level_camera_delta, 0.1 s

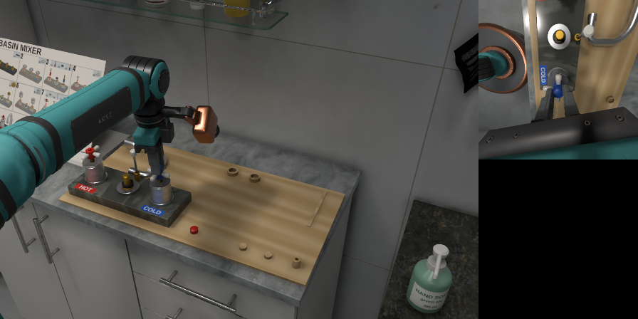R -196 640 869, 0 100 1, 17 -1 98, 18. Base. Camera 779, -1 58 81, 100 1 0

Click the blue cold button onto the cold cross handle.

R500509501499500500482 B500500500
